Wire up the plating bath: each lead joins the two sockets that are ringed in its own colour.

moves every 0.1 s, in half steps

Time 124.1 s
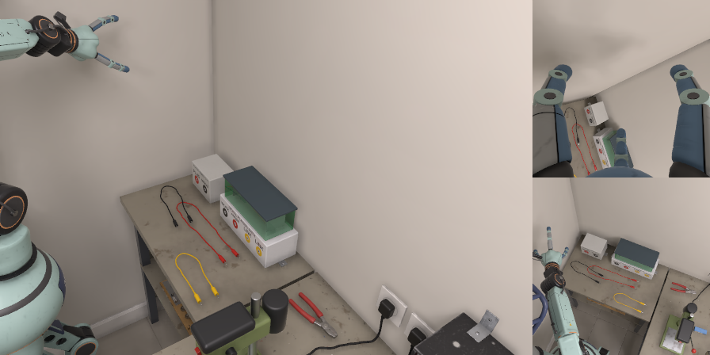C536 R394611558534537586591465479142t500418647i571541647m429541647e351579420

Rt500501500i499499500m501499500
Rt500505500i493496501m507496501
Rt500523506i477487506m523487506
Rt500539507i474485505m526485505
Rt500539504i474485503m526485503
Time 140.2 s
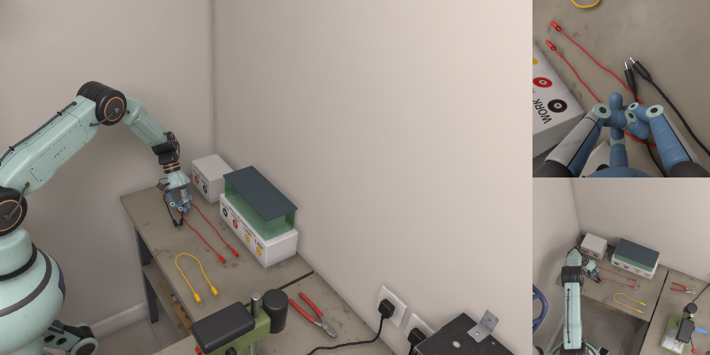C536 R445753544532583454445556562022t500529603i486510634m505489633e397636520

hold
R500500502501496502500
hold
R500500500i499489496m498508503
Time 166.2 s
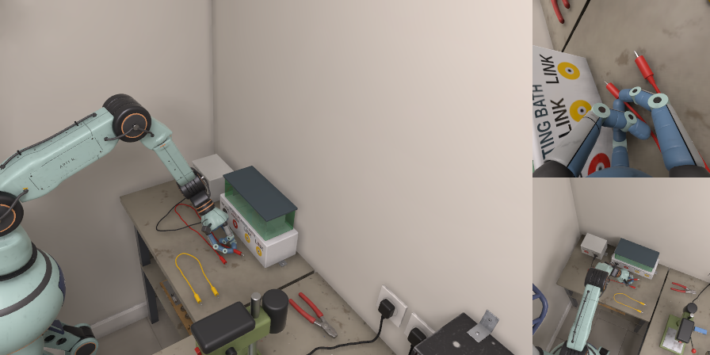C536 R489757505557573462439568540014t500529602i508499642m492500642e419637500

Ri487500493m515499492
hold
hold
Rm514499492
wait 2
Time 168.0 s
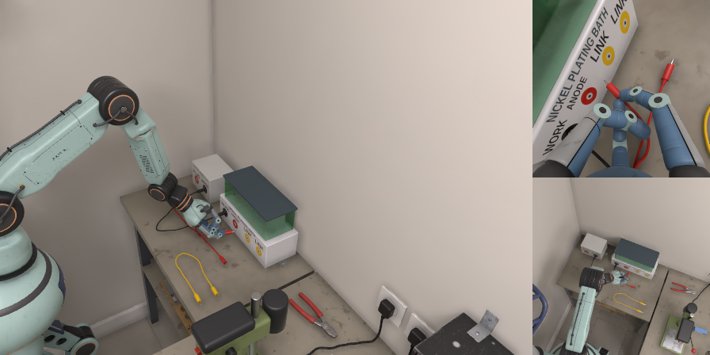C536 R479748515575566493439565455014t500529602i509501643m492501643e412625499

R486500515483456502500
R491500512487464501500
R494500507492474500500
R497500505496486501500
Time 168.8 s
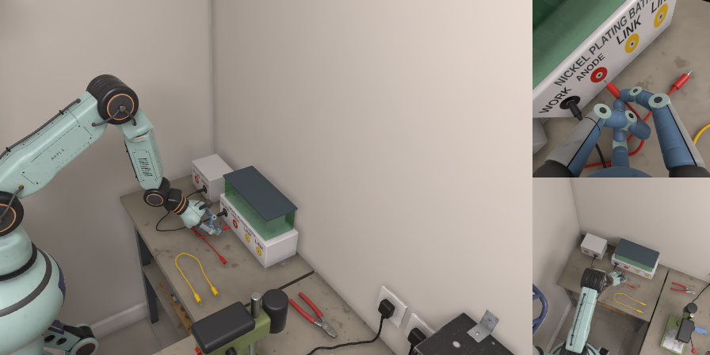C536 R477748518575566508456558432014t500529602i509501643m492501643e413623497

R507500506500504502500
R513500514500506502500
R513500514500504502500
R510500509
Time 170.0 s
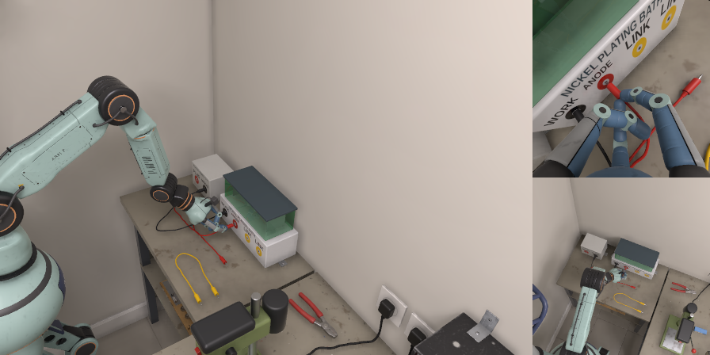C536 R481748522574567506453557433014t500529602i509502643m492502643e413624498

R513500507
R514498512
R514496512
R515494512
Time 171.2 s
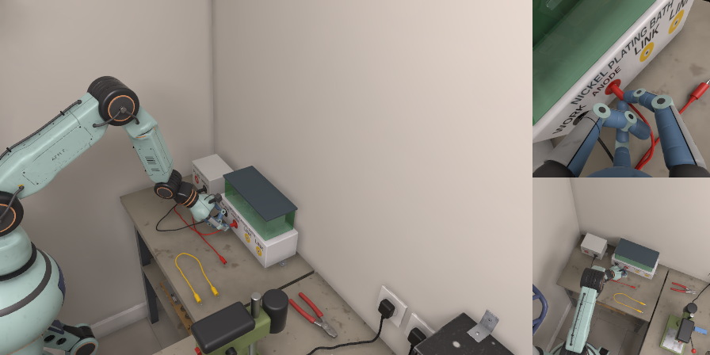C536 R483747524574567505453557433017t500529602i509506644m492506643e413625498

R489510487
R490506489
hold
hold
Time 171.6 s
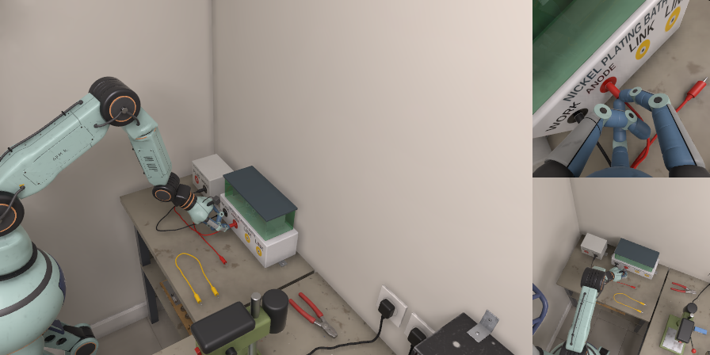C536 R482748523574567506453558433013t500529602i508501643m492501642e413625498

hold
Ri512507501m488507501
Ri511506499m489506499
Ri511506499m489506499
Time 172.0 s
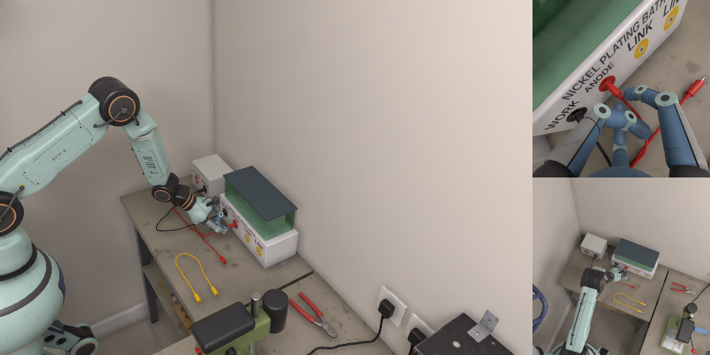C536 R482748522574567506453557433024t500529602i516505642m485505641e413625498

R500500500i507505502m493505502
Ri501503504m499503505
Ri497501504m503501504
Rm504500503
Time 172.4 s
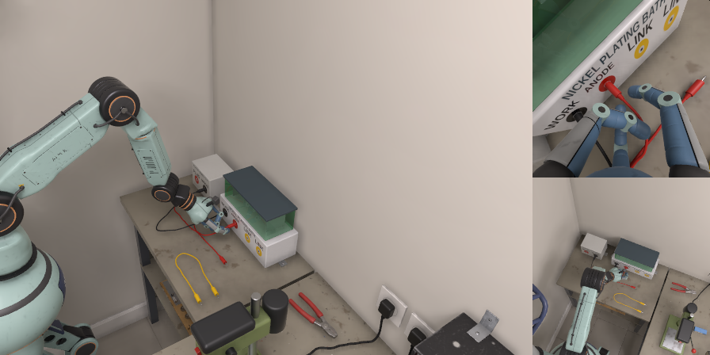C536 R482748522574567506453557433029t500529602i518509646m483509645e413625498

Ri497500501
Ri498500501
hold
hold
R493488494
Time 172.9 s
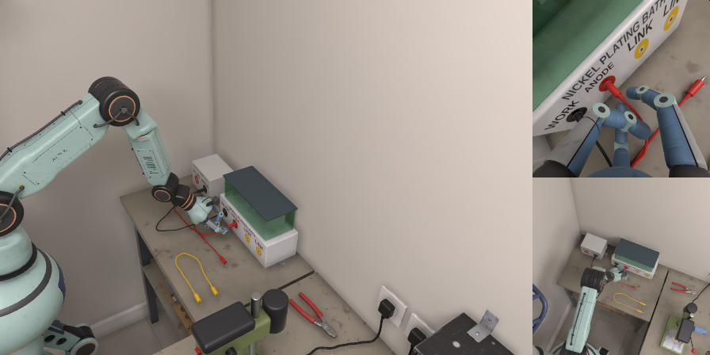C536 R482748522574567506453557433026t500529602i515509647m485509647e413625498

R486474488500502500500
R479466478508518502500
R473468468518534503500
R473476466522546502500
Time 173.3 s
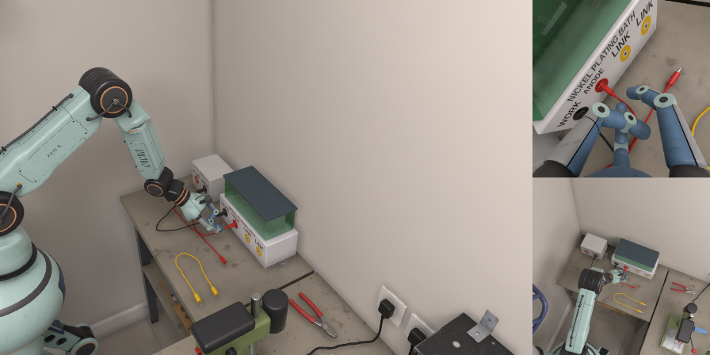C536 R477741516574568499442562447026t500529602i515508647m485509647e410618496

R477488469524550502500
R478496472525552500500
R480502472525554498500
R480506474523554498500
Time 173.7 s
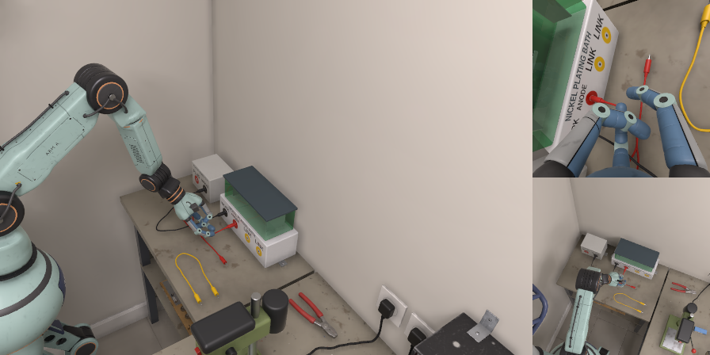C536 R472741510570569484429569485026t500529602i515508647m485509647e407616497

R481510477523552498500
R482516481521550497500
R482518483519550497500
R484520490517544498500
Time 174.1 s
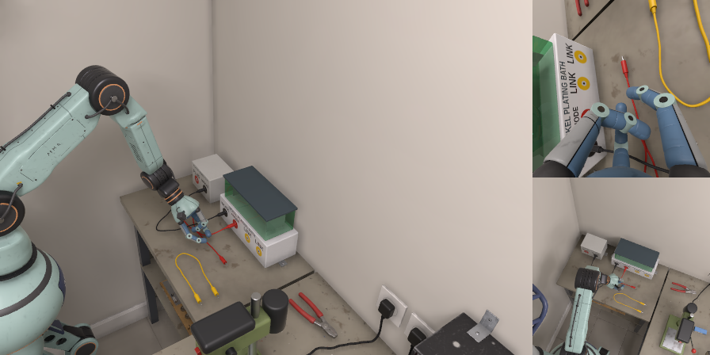C536 R468744505563572471432570523026t500529602i515508647m485509647e407618500

R485520494513534497500
R490518498509522498500
R494512499504512501500
R498506500
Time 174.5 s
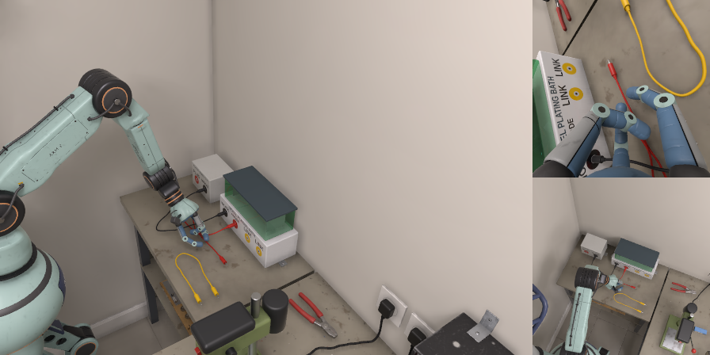C536 R466747505559573466437568536026t500529602i515508647m485509647e407621502

R500502500500500500500
hold
hold
R510502494
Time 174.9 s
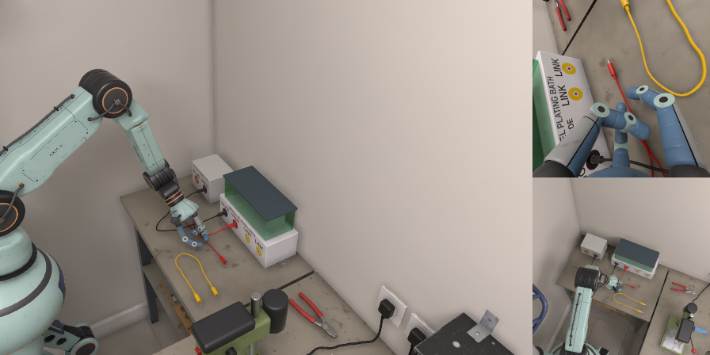C536 R466748505559573466437568536026t500529602i515508647m485509647e407622502

R522506487
R536512480
R543516476
R546522475
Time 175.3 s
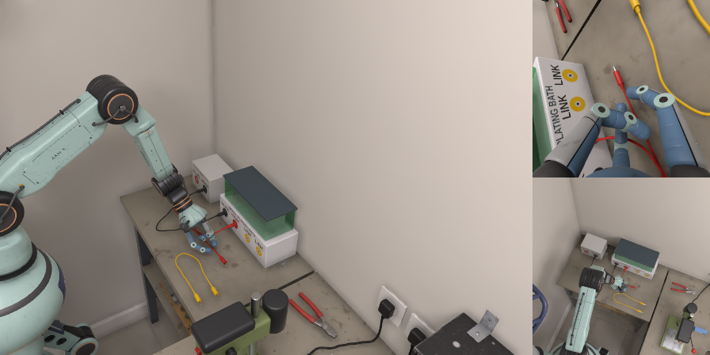C536 R474750500559573466437568536026t500529602i515508647m485509647e412624499

R539526477500498500500
R529526485
R517526490
R507520496
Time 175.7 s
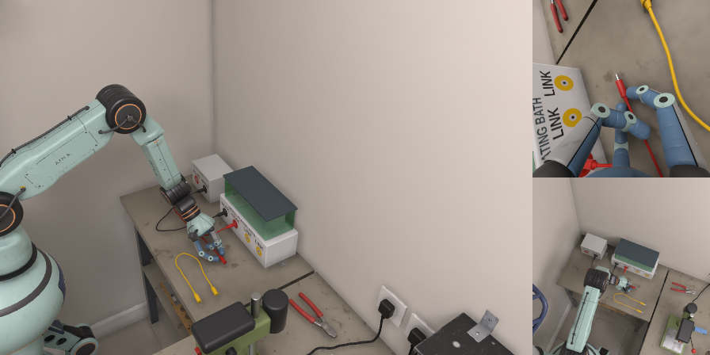C536 R480756497559573466436568536025t500529602i515508646m485508646e417630498

R503514497
Ri500503501m500503501
Ri501506502m500506502
R500506498i502509503m499509504
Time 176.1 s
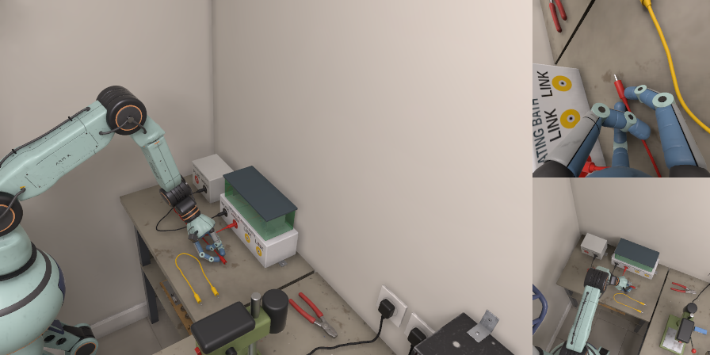C536 R480756497560573466437568536023t500529602i514506646m486506646e417631498

Ri503512503m498512504
Ri504514503m497514504
Ri491503501m509503501
Ri480493489m521491486
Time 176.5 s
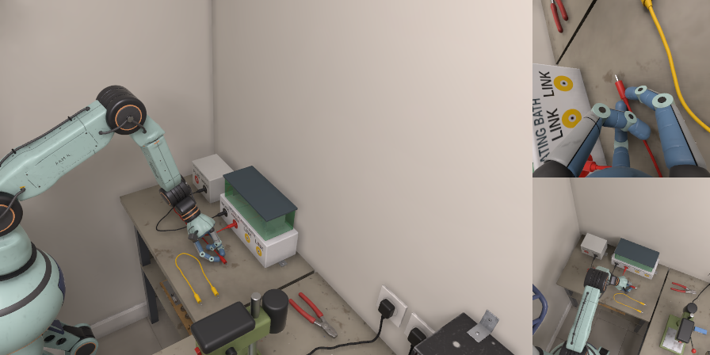C536 R480756497560573466437569536020t500529602i512506647m489506647e417630498

Ri481493489m520491486
Ri488498493m514496490
Ri489501495m513500493
hold
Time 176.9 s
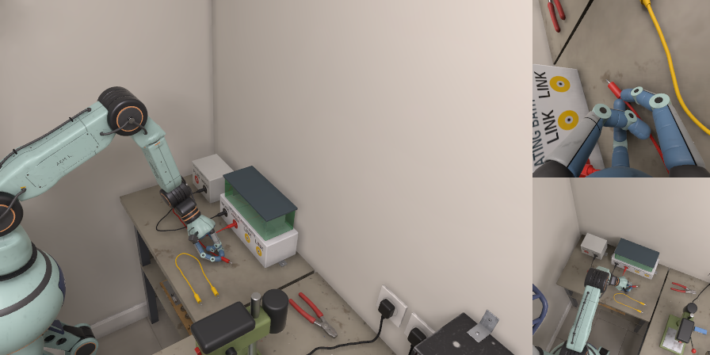C536 R480757497559573466436568536014t500529602i509502644m493502643e417631498

hold
hold
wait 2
R500486502
R494470507502498499500
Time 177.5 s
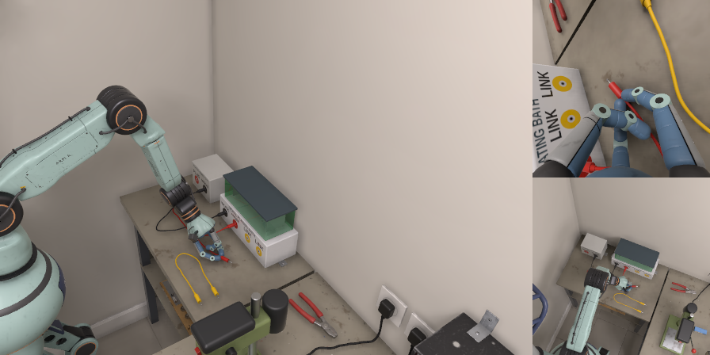C536 R480756497559573466436568536015t500529602i509504644m493502643e417630498

R482448520505494497500
R468434535505490497500
R453432556502480499500
R440442572500470500500
